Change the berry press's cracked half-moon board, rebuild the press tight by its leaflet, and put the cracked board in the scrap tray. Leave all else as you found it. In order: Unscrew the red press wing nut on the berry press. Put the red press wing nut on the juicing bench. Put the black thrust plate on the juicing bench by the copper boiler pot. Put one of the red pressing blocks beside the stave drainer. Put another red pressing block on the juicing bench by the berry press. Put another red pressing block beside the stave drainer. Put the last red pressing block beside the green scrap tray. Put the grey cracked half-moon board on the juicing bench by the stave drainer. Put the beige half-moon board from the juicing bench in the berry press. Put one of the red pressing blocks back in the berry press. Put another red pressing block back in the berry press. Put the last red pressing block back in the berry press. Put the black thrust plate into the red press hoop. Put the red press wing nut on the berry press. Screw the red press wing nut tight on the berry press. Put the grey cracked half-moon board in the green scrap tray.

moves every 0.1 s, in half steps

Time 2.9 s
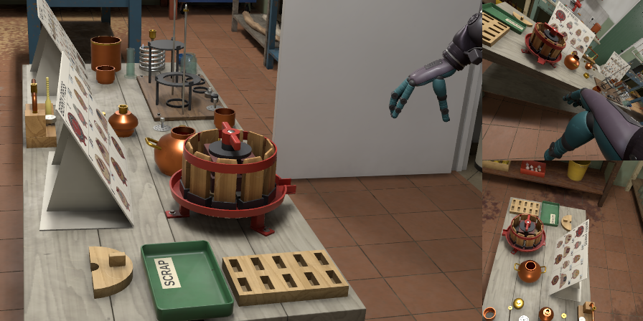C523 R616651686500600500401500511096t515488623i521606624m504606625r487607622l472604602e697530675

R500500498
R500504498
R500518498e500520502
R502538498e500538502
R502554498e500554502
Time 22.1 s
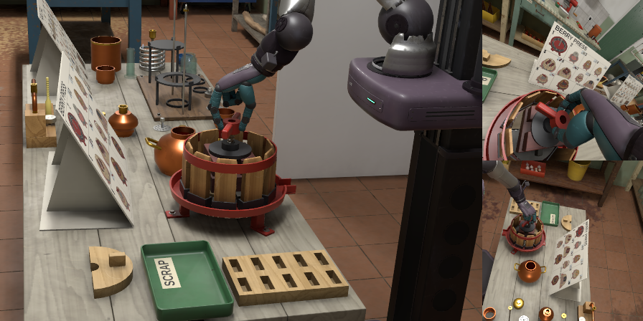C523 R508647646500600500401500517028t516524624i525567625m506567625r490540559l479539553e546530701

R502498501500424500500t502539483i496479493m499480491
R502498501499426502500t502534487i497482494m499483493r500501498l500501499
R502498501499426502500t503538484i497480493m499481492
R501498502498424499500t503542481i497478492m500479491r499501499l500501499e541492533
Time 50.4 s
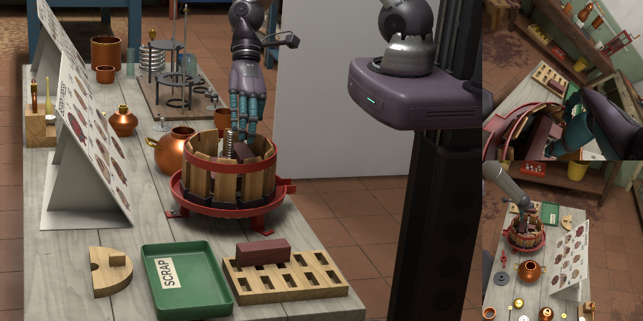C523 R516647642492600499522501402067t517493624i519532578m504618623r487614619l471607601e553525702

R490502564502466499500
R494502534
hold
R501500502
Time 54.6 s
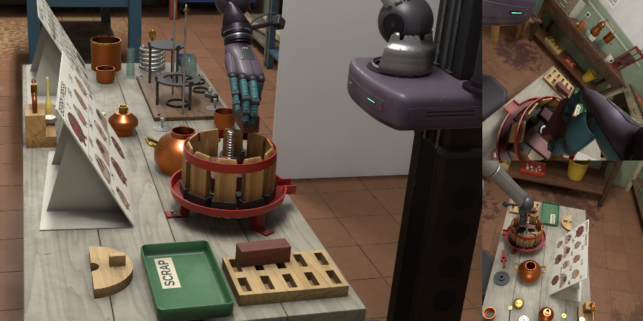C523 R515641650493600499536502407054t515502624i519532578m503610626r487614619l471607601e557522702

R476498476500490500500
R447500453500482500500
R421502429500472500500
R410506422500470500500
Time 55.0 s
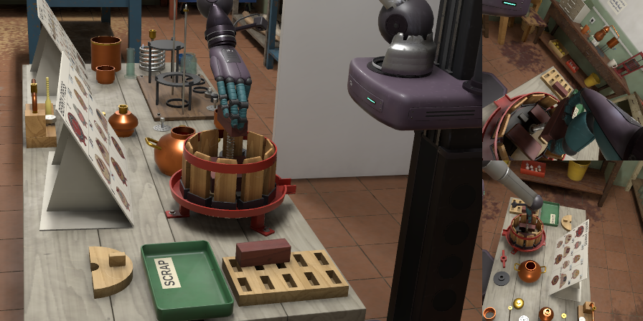C523 R506641642493600498546501411054t515502624i519532578m503610626r487614619l471607601e549526699

R407514419500468500500
R409522420500468500500
R413540421499466502500
R417556426499466502500
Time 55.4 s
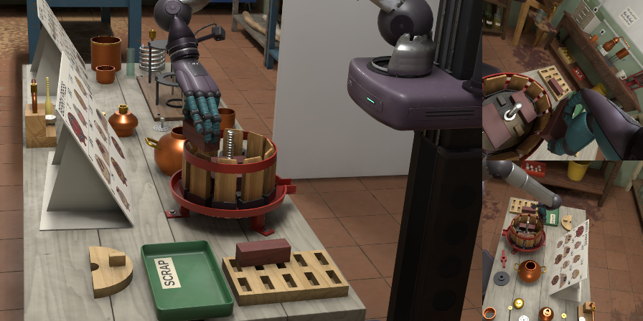C523 R490646629494600497562501422054t515502624i519532578m503610626r487614619l471607601e532538691

R429576436499466502500
R440592447500468500500
R455606460500468500500
R467616472499468502500
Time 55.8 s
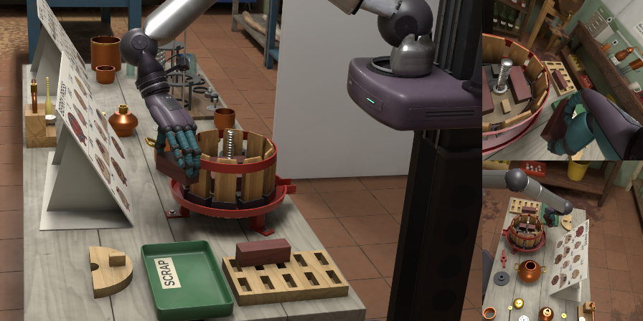C523 R480662620495600496576501435054t515502624i519532578m503610626r487614619l471607601e518557681

R479620479499466502500
R485622487499468502500
R492614493499470502500
R497602497499474502500
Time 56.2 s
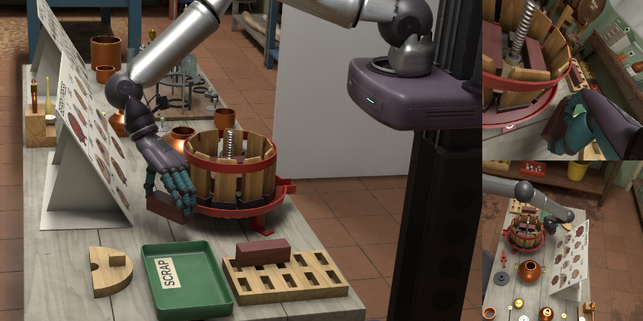C523 R477682617496600495587501451054t515502624i519532578m503610626r487614619l471607601e511576672

R501580498499482502500
R502560501
R502534501500496500500
hold
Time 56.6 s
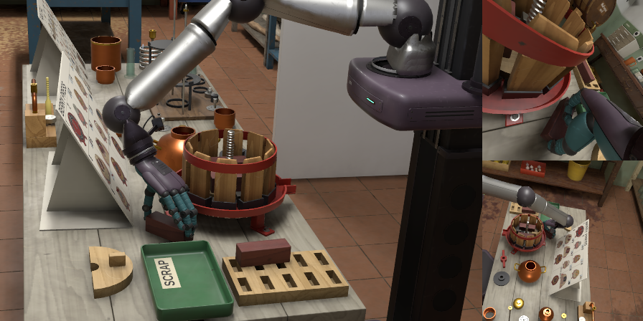C523 R477692617496600494590501456054t515502624i519532578m503610626r487614619l471607601e510586668

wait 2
Rt502491500m500501501
Rt504483499m500513497
Rt507485499m500516495
Rt502488497m500512496
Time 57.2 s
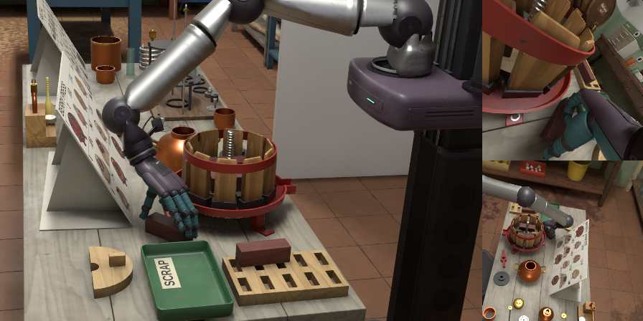C523 R477692617496600494590501456074t519488623i519532578m503621623r487614619l471607601e510587668

Rt498501500m501499500
Rt496506502m501494502
Rt497508502m501494501
hold
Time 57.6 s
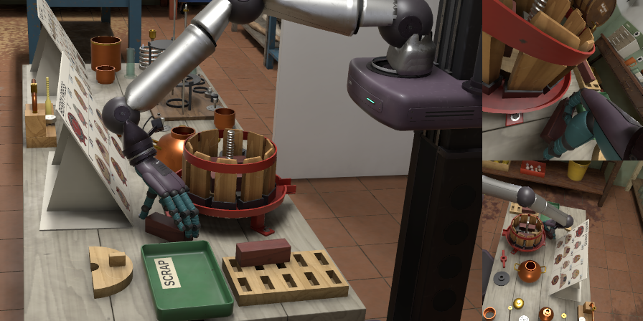C523 R477692617496600494590501456070t517491624i519532578m504619623r487614619l471607601e510587668

hold
Rt500501500
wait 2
R501464502499498502500
R501428502499492502500
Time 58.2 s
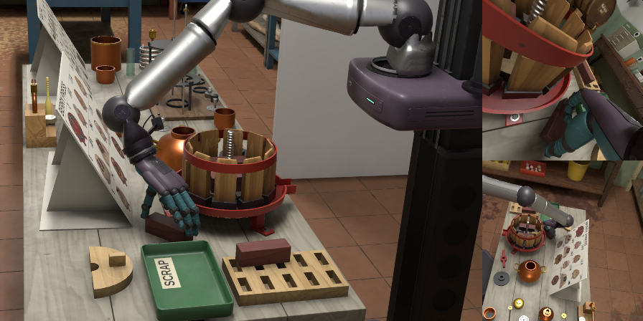C523 R477690617496600494590501457067t516494624i519532578m504618623r487614619l471607601e510586668

R503392505497482503500
R506378508495472503500
R510372515493464502500
R515372521493462502500
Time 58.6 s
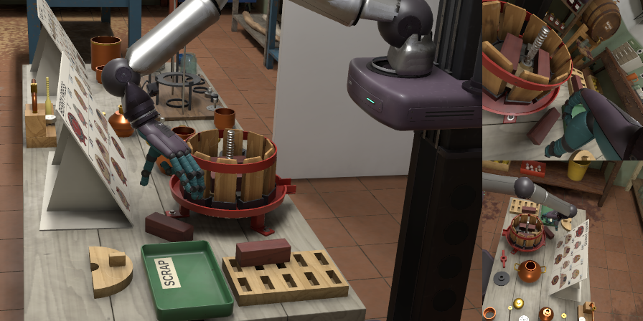C523 R478669618495599490596502472067t516494624i519532578m504618623r487614619l471607601e512572671

R525378536493460502500
R534388549491460502500
R547404570491460502500
R557422583491460502500
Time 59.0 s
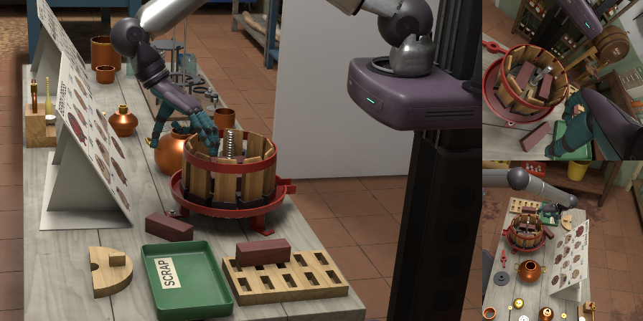C523 R483651627496599484600503495067t516494624i519532578m504618623r487614619l471607601e518557677

R566446596492460500500e548426558
R571466602492460500500e547440561
R572486604492462498500e542466579
R569500601492462498500e536494600
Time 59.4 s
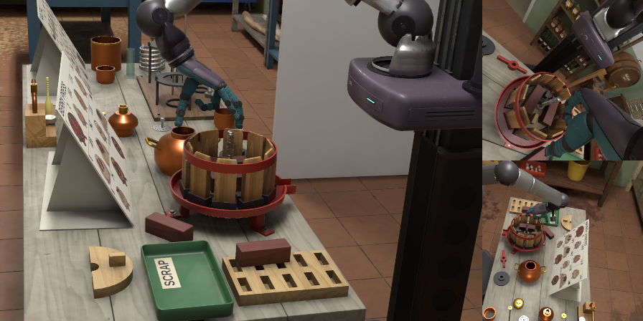C523 R495645643500598479598504518067t516494624i519532578m504618623r487614619l471607601e526546688

R561508591494468498500e528516606
R549510575494474498500e521526593
R530508546496484499500e513522562
R517504521498492499500e506514531
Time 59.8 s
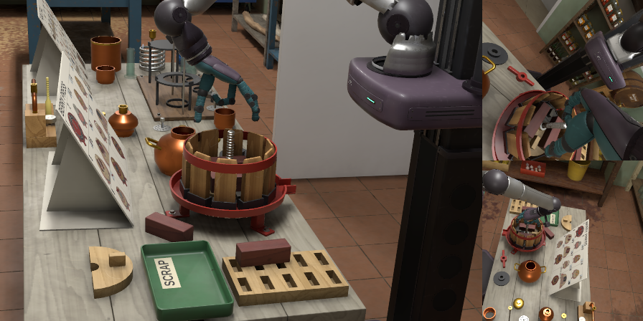C523 R503647655504597476595504532067t516494624i519532578m504618623r487614619l471607601e530548704

hold
hold
hold
R502524501e488532513
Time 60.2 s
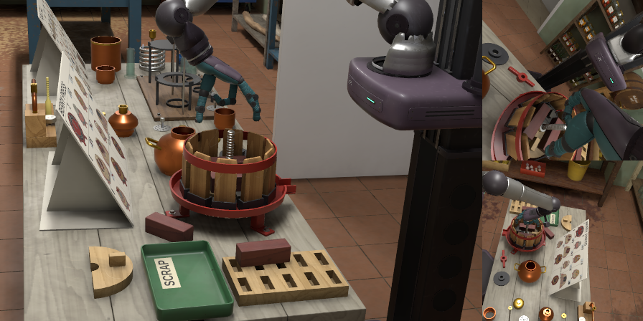C523 R503647655504597476594504533067t516494624i519532578m504618623r487614619l471607601e531549705

R502550501e479552517
R500576500e471564514
R500584500e470560504
R502588499e471558498
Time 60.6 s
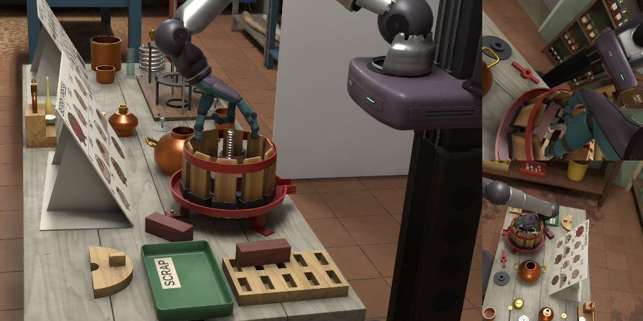C523 R503659655504597476594504533067t516494624i519532578m504618623r487614619l471607601e527558708

R504586499
R504574501
R502558501
R502534501
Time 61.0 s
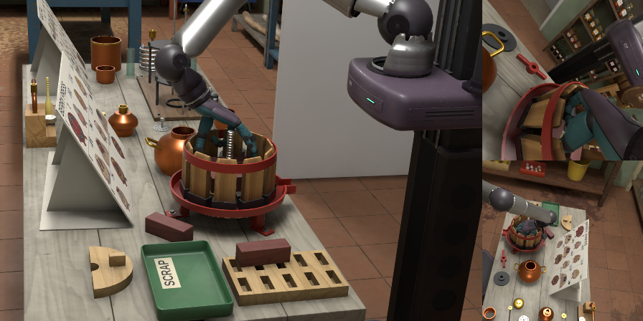C523 R503672655504597476594504532067t516494624i519532578m504618623r487614619l471607601e523566707

R502516501
R502504501
hold
hold
Rt500508500m500490502
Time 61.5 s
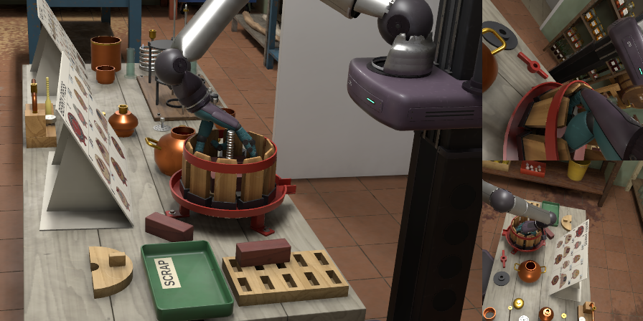C523 R503673655504597476594504532066t516494624i519532578m504618623r487614619l471607601e522568707

Rm500480504
Rm500480504
Rt500504500m500480502
Rt500509501m500480501
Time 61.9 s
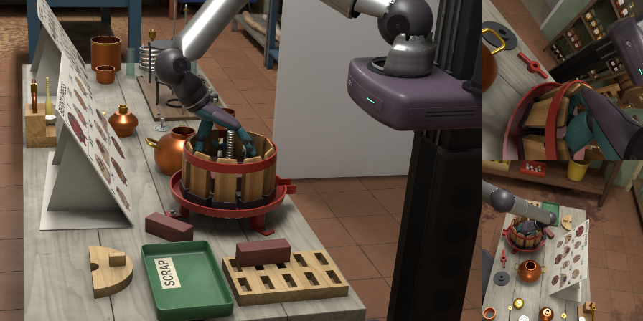C523 R503673655504597476594504533058t518496624i519532578m503605626r487614619l471607601e522568707

Rt499515501m500480501
Rt497520501m501480501
Rt496525500
Rt496530499
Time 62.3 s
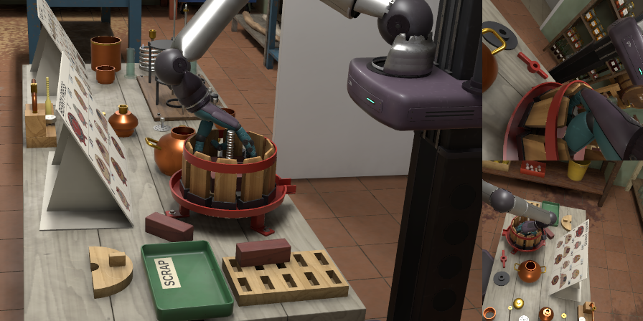C523 R503673655504597476594504533057t516497624i519532578m503606626r487614619l471607601e522568707

hold
hold
hold
R502478501
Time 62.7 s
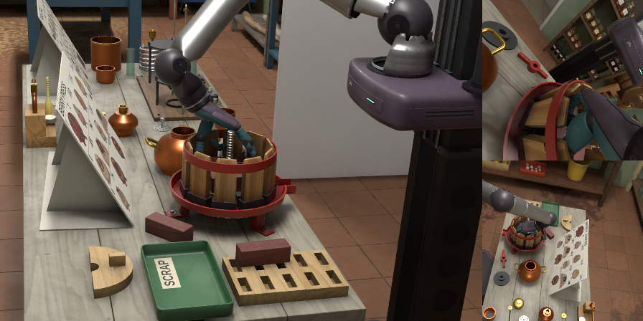C523 R503673655504597476594504533055t515500624i519532578m503608626r487614619l471607601e522568707

R502454501
R502428501
R502414501
R502414501
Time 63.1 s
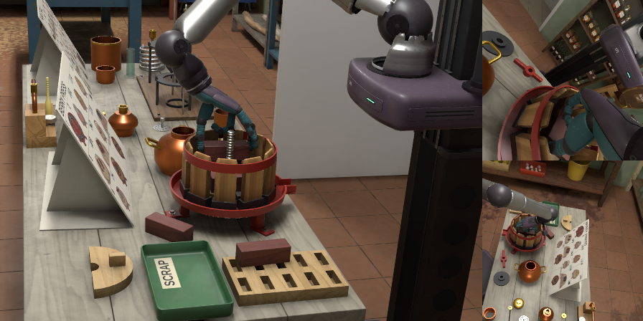C523 R503661655504597476594504532055t515500624i519532578m503608626r487614619l471607601e525561707

R502422501
R502448501
hold
hold
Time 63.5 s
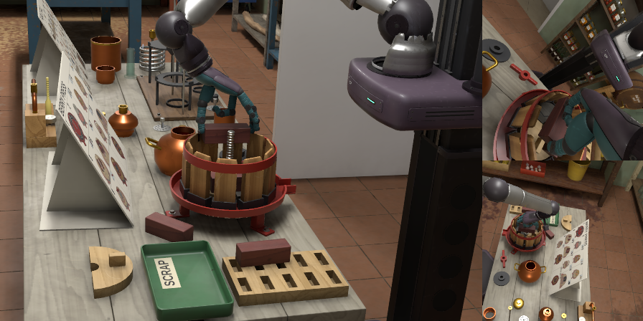C523 R503653655504597476594504532055t515500624i519532578m503608626r487614619l471607601e528555708

hold
hold
R502462499
R502424499
R507390492500508500500e538444505
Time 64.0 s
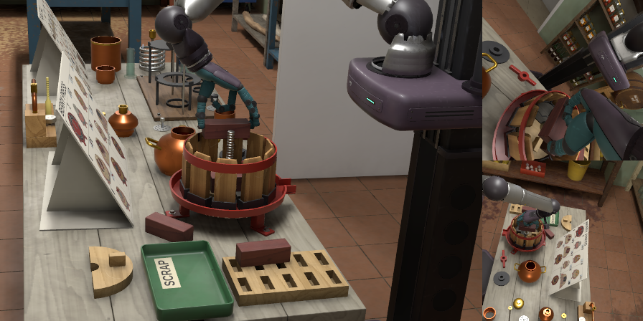C523 R503648655504597476594504532055t515500624i519532578m503608626r487614619l471607601e530552708

R516386482500518500500
R537416452500534500500
R556456422500544500500
R570498402500552500500
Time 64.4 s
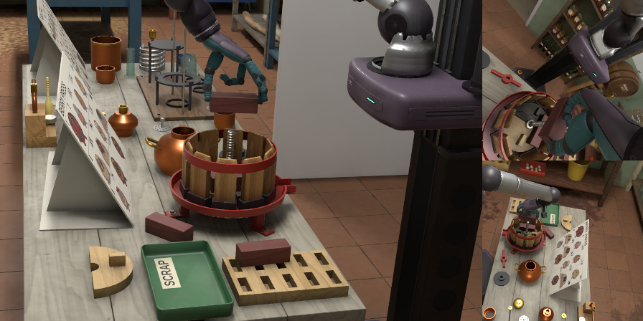C523 R507633648500597476598505517055t515500624i519532578m503608626r487614619l471607601e537543708

R572524394500554500500
R572540394500554500500
R572550396498554499500
R571556398498554499500
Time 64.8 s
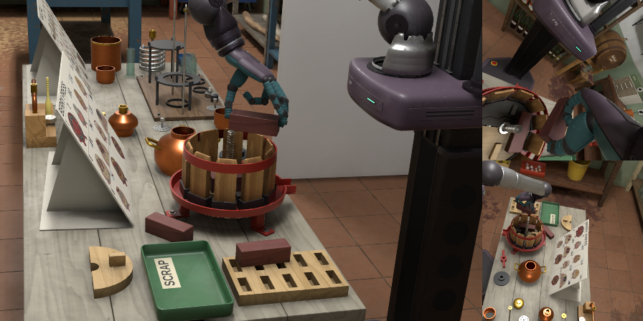C523 R519639630492597478599505486055t515500624i519532578m503609626r487614619l471607601e537540704

R570560402498554499500
R569564403498554499500
R568568403498554499500
R567572405498554499500
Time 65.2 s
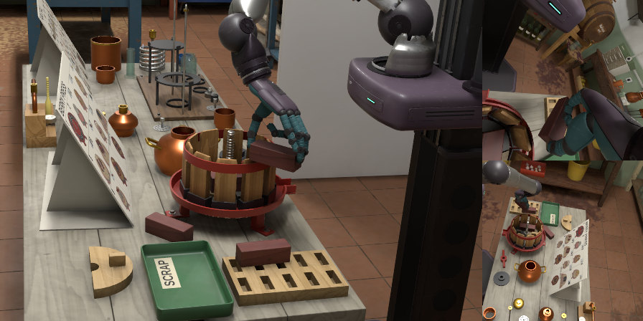C523 R530650614486597482590505456055t515500624i519532578m503609626r487614619l471607601e532541696

R566574407498554501500
R563578410498554501500
R563580412498554501500
R560586415498554501500
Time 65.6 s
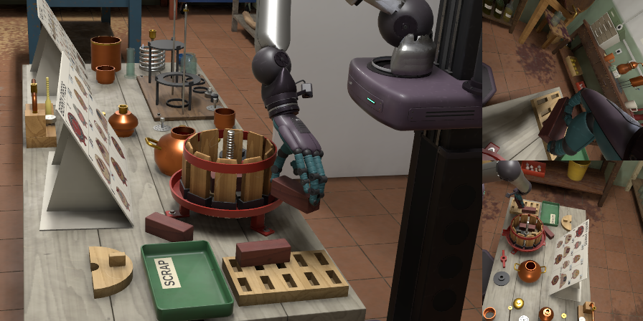C523 R540663598481597487571504430055t515500624i519532578m503609626r487614619l471607601e525544680

R556590420498554501500
R546592434498550501500
R537590452499544502500
R522578473499530502500e472574430
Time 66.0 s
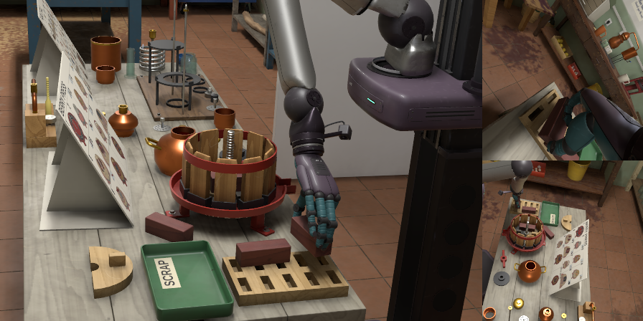C523 R548678586478597493547504412055t515500624i519532578m503609626r487614619l471607601e520554658

R512560489
R504536499
hold
hold
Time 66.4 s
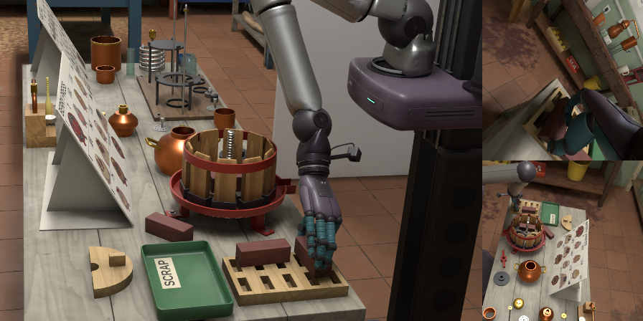C523 R549686585477597494541504409055t515500624i519532578m503609626r487614619l471607601e517562653

hold
Rt502491500m500504500
R501500502t504485498m500514496
Rt506486498m500517494
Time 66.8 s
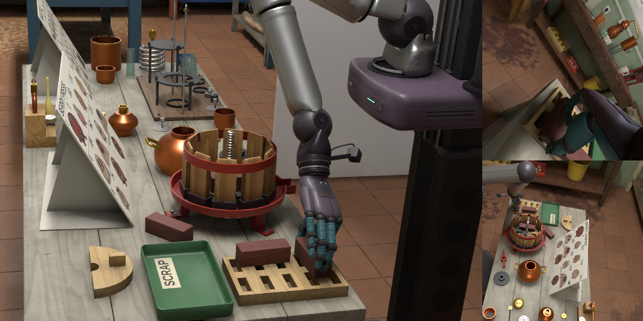C523 R549686585477597494541504409065t517493624i519532578m503613625r487614619l471607601e517562653

Rt502490498m500513496
Rt498502501m501500500
Rt497507502m501494502
Rt498508502m501494502
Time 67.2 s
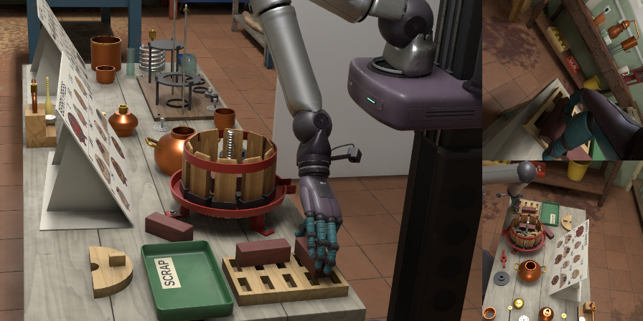C523 R549686585477597494541504409073t518489623i519532578m503621622r487614619l471607601e517562653

hold
Rt499502500
hold
hold
R498464506500506500500
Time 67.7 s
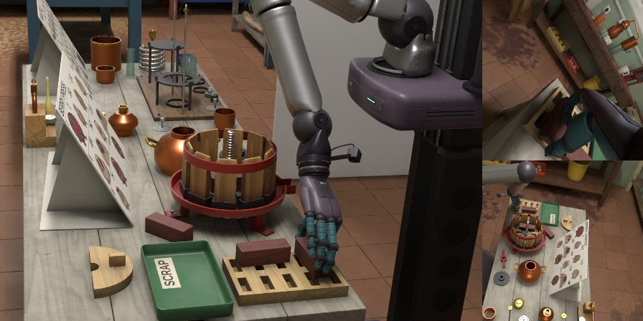C523 R549686585477597494541504409067t516494624i519532578m504619623r487614619l471607601e517562653

R492432514500516500500
R477414537500538500500
R460422559500560500500
R446432578500574500500
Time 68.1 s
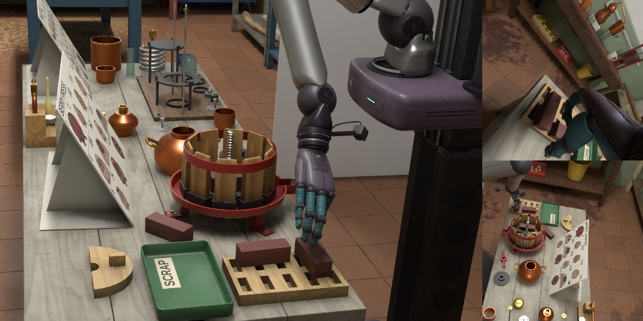C523 R544673591476597500519504402067t516494624i519532578m504619623r487614619l471607601e522549659

R438440586500580500500e539430565
R437442590500582500500e545432561
R437446590500582500500e552434550
R436446592502582501500e562430539
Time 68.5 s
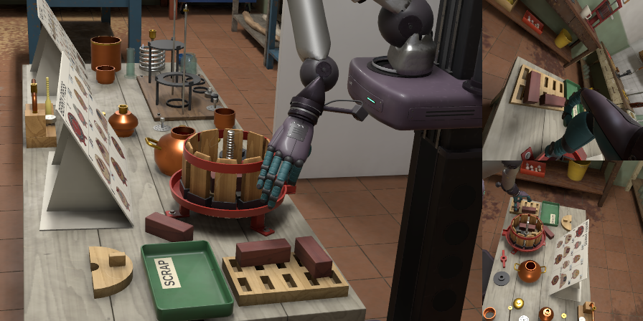C523 R534664606479597510471504404067t516493624i519532578m504619623r487614619l471607601e529538669

R436448592502582501500
R434448591502582501500
R434448591501582502500
R434450591501582502500
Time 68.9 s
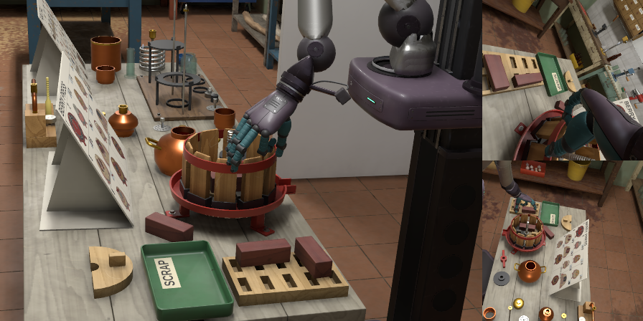C523 R522655622486597519430504429067t516493624i519532578m504619623r487614619l471607601e541526674

R435450589502580501500e577446501
R441456581500572500500e565458500
R451464567500560500500
R469476541500538500500
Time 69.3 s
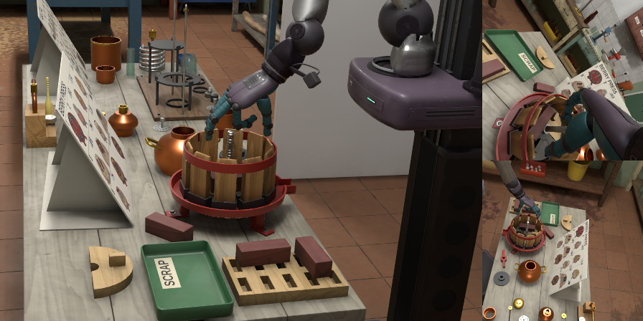C523 R513648635495597523407504463067t516494624i519532578m504619623r487614619l471607601e553518674

R486488521
hold
hold
hold
R502524501
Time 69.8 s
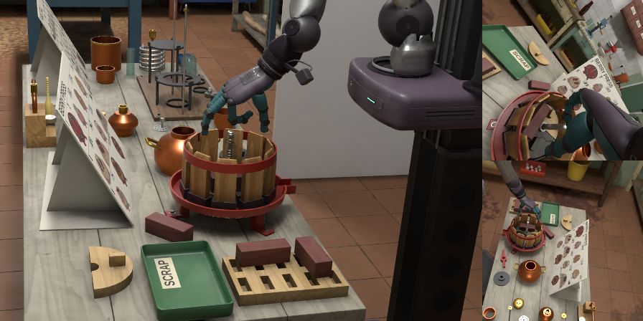C523 R512647637497597524406505467067t516494624i519532578m504619623r487614619l471607601e555516674

R502550501
R502574501
R500584500
R502588501e398592502
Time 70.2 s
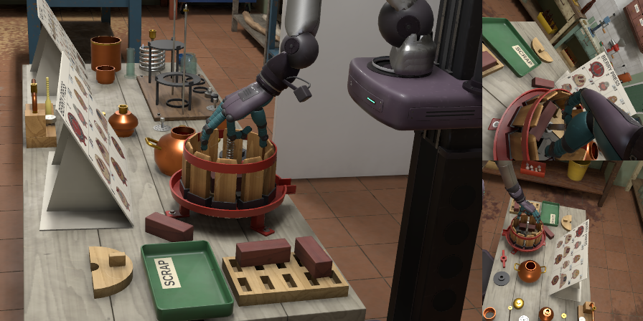C523 R512657637497597524406505467067t516493624i519532578m504619623r487614619l471607601e542525674

R502586501e406594502
R503574503e425584501
R503558503e447568497
R504536501e468542497
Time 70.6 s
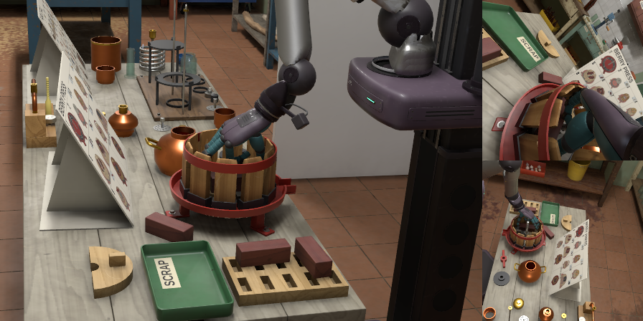C523 R512671637497597524406505467067t516493624i519532578m504619623r487614619l471607601e528540674

R502516501e486522498
hold
hold
Rt500508500m500491501
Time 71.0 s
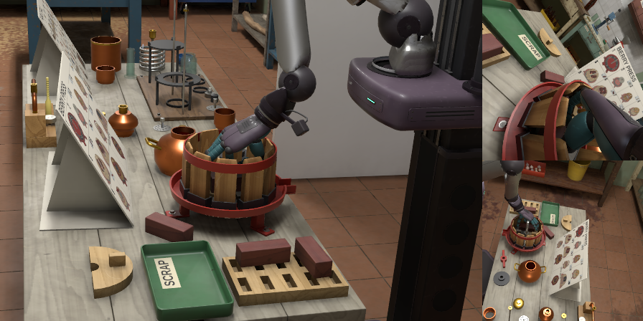C523 R512673637496597524406505467066t516494624i519532578m504618623r487614619l471607601e526542674

Rm500482504
Rm500480504
Rt500504500m500480502
Rt500508501m500480501
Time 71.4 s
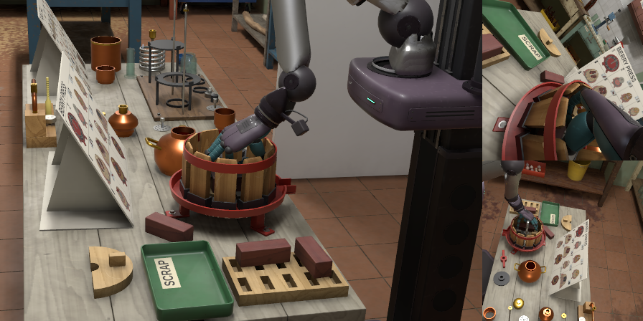C523 R512673637496597524406504467057t518497624i519532578m503606626r487614619l471607601e526542674

Rt499512501m501480501
Rt497518501m502480501
Rt496523501
Rt495528500
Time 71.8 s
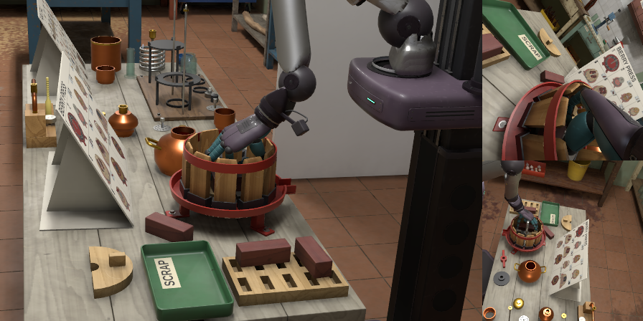C523 R512673637496597524406504467057t516497624i519532578m503605626r487614619l471607601e526542674

hold
hold
R500472500
R499444502
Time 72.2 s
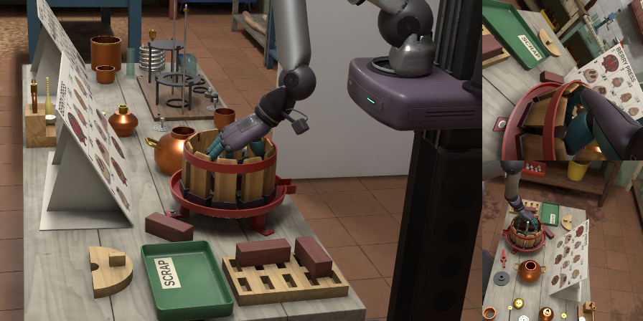C523 R512671637496597524406505467056t514499624i519532578m504607626r487614619l471607601e527541674

R501414502
R503400503e601400504
R502398501e610404502
R502408501
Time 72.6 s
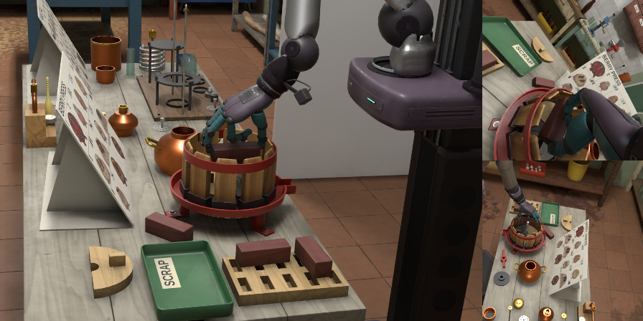C523 R512655637496597524406504467056t514499624i519532578m504607626r487614619l471607601e542525674

R502438501
R502468501
hold
hold
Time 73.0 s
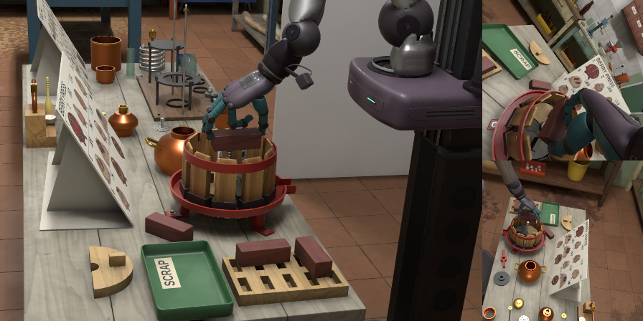C523 R512649637496597524406505467056t514499624i519532578m504607626r487614619l471607601e552518674

hold
hold
R473482484500502500500
R444466465
R414460446499504502500
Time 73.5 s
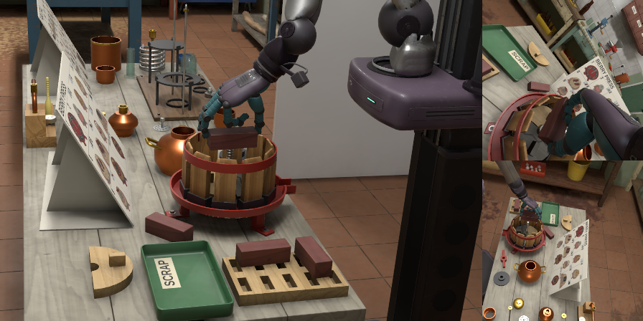C523 R508647634497597524406505468056t514499624i519532578m504607626r487614619l471607601e553518673

R399470438499504502500e473518480
R394492434e442540479
R392514434500504500500
R395538437500504500500
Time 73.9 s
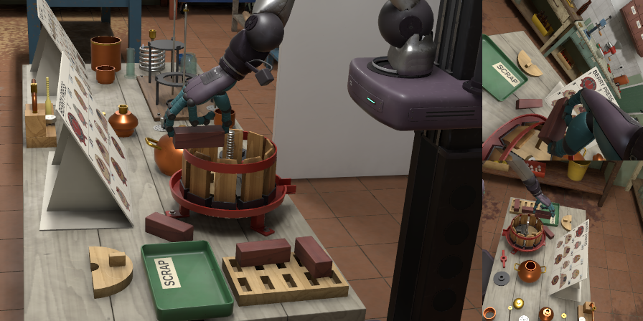C523 R491645623497597524405505470056t514499624i519532578m504607626r487614619l471607601e545523669

R403556441
R412574445499504502500
R419588450499504502500
R426598454499504502500
